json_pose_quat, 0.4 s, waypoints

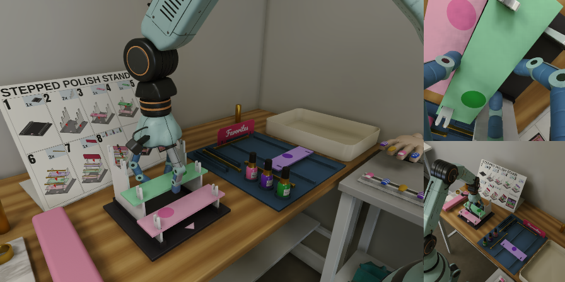R 430 203 87, 1 -1 -100, 98 19 0, 58, tips 0 -49 146, 26 17 147, -26 17 147. Base. Camera -47 385 393, 77 -50 -40, -54 -84 1
{"arm": {"position": [0.430, 0.203, 0.087], "rotation": [0.006, 0.637, 0.771, -0.002], "gripper": 0.058, "thumb": [0.000, -0.049, 0.146], "index": [0.026, 0.017, 0.147], "middle": [-0.026, 0.017, 0.147]}, "base": [0.000, 0.000, 0.000]}

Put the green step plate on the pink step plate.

{"arm": {"position": [0.430, 0.202, 0.087], "gripper": 0.070, "thumb": [0.000, -0.058, 0.147], "index": [0.030, 0.019, 0.147], "middle": [-0.030, 0.019, 0.147]}}
